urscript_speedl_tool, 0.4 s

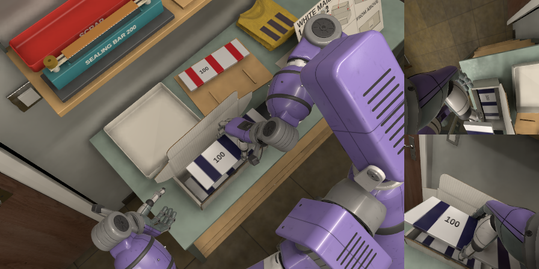R 13 990 389, -16 98 -10, -68 -4 73, 85, tips 15 -2 125, 21 99 126, 4 98 126, -12 98 122. L -184 989 225, 48 42 77, -3 -87 49, 61, tips 15 -9 125, 21 -85 125, 4 -85 125, -12 -86 122. Base. Camera 1199, -7 92 40, 100 8 0

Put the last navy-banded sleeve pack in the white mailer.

speedl(in_tool([0.000, 0.026, 0.179, 0.07, -0.05, 0.01]), a=5) # right
rq_move(68) # right
set_thumb([0.000, 0.000, 0.000]) # right
set_index([0.000, 0.000, 0.000]) # right
set_middle([0.000, 0.000, 0.000]) # right
set_ring([0.000, 0.000, 0.000]) # right
speedl(in_tool([0.000, 0.000, 0.000, 0.00, 0.00, 0.00]), a=5) # left
rq_move(93) # left
set_thumb([0.000, 0.000, 0.000]) # left
set_index([0.000, 0.000, 0.000]) # left
set_middle([0.000, 0.000, 0.000]) # left
set_ring([0.000, 0.000, 0.000]) # left
set_base([0.000, 0.000, 0.000])
